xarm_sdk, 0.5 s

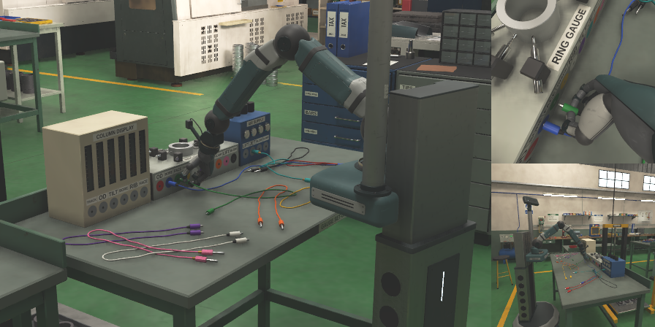R 652 215 30, 27 68 -68, 19 -73 -66, 1, tips 19 35 106, 21 57 107, 6 45 62. Base. Camera -1196 1536 767, 73 -62 -28, -65 -76 0
arm.set_servo_cartesian([652.4, 214.6, 30.2, -136.0, -19.2, -3.0])
arm.set_gripper_position(11)
arm.move_thumb(18.6, 34.7, 105.9)
arm.move_index(20.6, 56.6, 107.5)
arm.move_middle(6.4, 45.3, 61.6)
base.move(0.0, 0.0, 0.0)

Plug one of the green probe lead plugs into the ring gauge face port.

arm.set_servo_cartesian([652.4, 214.6, 30.3, -135.9, -19.3, -3.0])
arm.set_gripper_position(0)
arm.move_thumb(20.5, 45.5, 100.2)
arm.move_index(20.7, 46.0, 101.4)
arm.move_middle(6.3, 45.3, 61.5)
